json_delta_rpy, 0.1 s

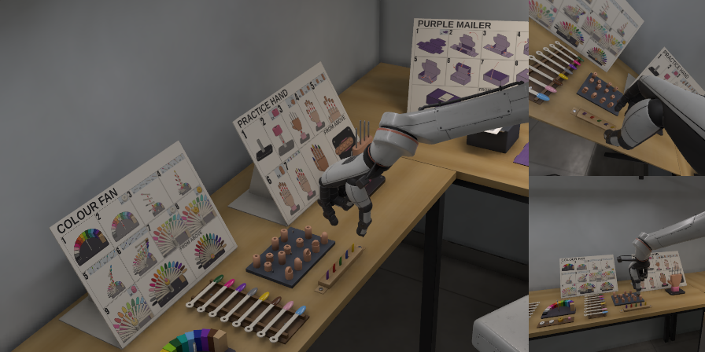R 427 350 142, 0 -8 -100, 94 35 -3, 32, tips 22 29 177, 22 103 178, 9 61 106, -14 57 94, -30 55 85. Base. Camera -857 1221 1200, 76 -40 -51, -49 -87 -6

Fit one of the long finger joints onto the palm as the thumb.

{"arm": {"position": {"x": 17.1, "y": 1.0, "z": -2.7}, "rotation": {"roll": -2.5, "pitch": -0.3, "yaw": -3.1}, "grip": 0.20}}
